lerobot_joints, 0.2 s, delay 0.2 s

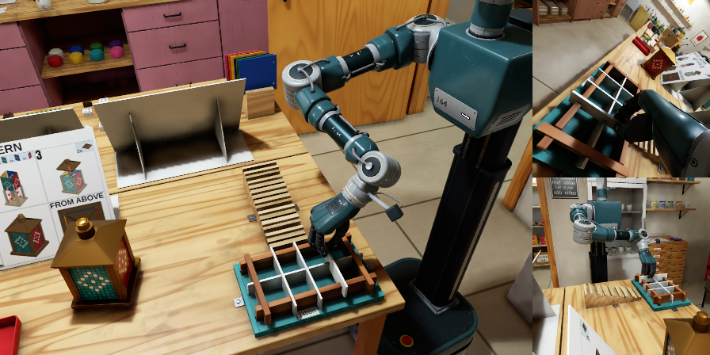R joints 79 12 -98 104 38 -92 103, 505 99 77, 4 -2 -100, 99 -13 4, 0, tips 15 41 124, 23 56 125, 6 55 126, -10 42 56, -22 42 51. Torso joints 743. Base. Camera 905 638 849, -33 -69 -64, -89 45 -3
{"j1.pos": 78.7, "j2.pos": 11.6, "j3.pos": -98.4, "j4.pos": 103.7, "j5.pos": 38.2, "j6.pos": -92.0, "j7.pos": 103.0, "grip.pos": 0, "thumb_x.pos": 15.0, "thumb_y.pos": 40.6, "thumb_z.pos": 124.5, "index_x.pos": 23.5, "index_y.pos": 55.8, "index_z.pos": 125.5, "middle_x.pos": 6.4, "middle_y.pos": 55.3, "middle_z.pos": 125.6, "ring_x.pos": -10.5, "ring_y.pos": 42.4, "ring_z.pos": 55.9, "little_x.pos": -22.0, "little_y.pos": 41.7, "little_z.pos": 51.0, "t1.pos": 743.4, "forward.pos": 0.0, "left.pos": 0.0, "turn_left.pos": 0.0}

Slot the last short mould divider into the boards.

{"j1.pos": 77.9, "j2.pos": 12.2, "j3.pos": -98.6, "j4.pos": 103.7, "j5.pos": 37.2, "j6.pos": -90.8, "j7.pos": 103.5, "grip.pos": 0, "thumb_x.pos": 16.9, "thumb_y.pos": 57.1, "thumb_z.pos": 118.1, "index_x.pos": 21.9, "index_y.pos": 47.8, "index_z.pos": 122.6, "middle_x.pos": 5.7, "middle_y.pos": 46.8, "middle_z.pos": 121.7, "ring_x.pos": -10.7, "ring_y.pos": 42.6, "ring_z.pos": 55.7, "little_x.pos": -21.6, "little_y.pos": 41.7, "little_z.pos": 50.9, "t1.pos": 743.4, "forward.pos": 0.0, "left.pos": -0.1, "turn_left.pos": 0.0}
